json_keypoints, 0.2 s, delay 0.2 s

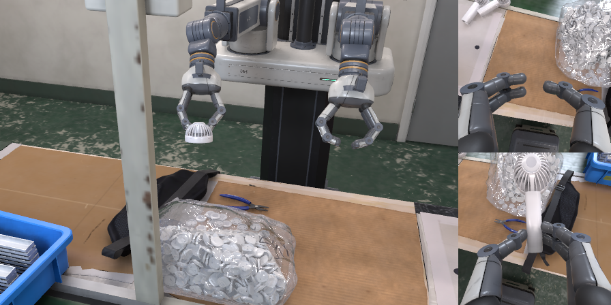R 645 -157 159, 67 17 -72, 27 -96 2, 19, tips 0 -18 145, 12 17 146, -12 17 146. L 686 170 177, 60 4 -80, 14 -99 6, 23, tips 0 21 130, 12 -20 131, -12 -20 131. Camera 1575 139 624, -85 -21 -48, -25 97 2
{"right": {"points": [564.3, -177.8, 244.9, 639.7, -138.2, 158.2, 650.1, -175.4, 158.9], "thumb": [0.0, -18.5, 144.9], "index": [11.5, 17.2, 146.0], "middle": [-11.5, 17.4, 145.8]}, "left": {"points": [614.6, 165.2, 273.6, 689.3, 148.3, 178.8, 683.2, 191.2, 176.2], "thumb": [0.0, 20.9, 130.0], "index": [11.5, -19.6, 130.8], "middle": [-11.5, -19.7, 130.6]}}

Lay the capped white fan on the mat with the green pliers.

{"right": {"points": [569.2, -258.2, 240.5, 650.0, -242.2, 152.4, 651.6, -266.1, 152.9], "thumb": [0.0, 1.0, 136.6], "index": [11.5, -0.2, 138.8], "middle": [-11.5, 0.0, 138.8]}, "left": {"points": [594.5, 188.4, 277.2, 687.3, 166.2, 201.3, 687.0, 209.8, 200.7], "thumb": [0.0, 21.0, 129.9], "index": [11.5, -19.7, 130.8], "middle": [-11.5, -19.6, 130.6]}}
